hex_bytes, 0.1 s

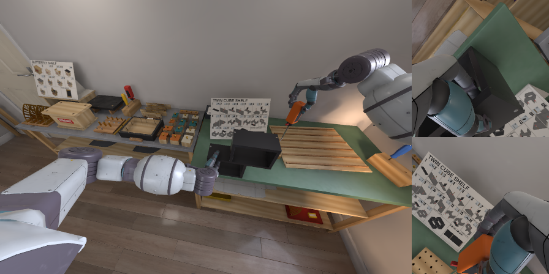R 432 361 563, 0 100 3, -17 -3 98, 34, tips 7 29 151, 31 79 154, 7 86 155. L 62 620 468, 40 0 92, 0 -100 0, 10, tips 22 -37 155, 29 -66 154, 6 -67 152. Base. Camera 756, 0 71 71, 100 0 0

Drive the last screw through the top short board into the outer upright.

8777C36F7800800800D7A800800800800800800800800800800800800800800800FFF800800800800800800800800800800800800
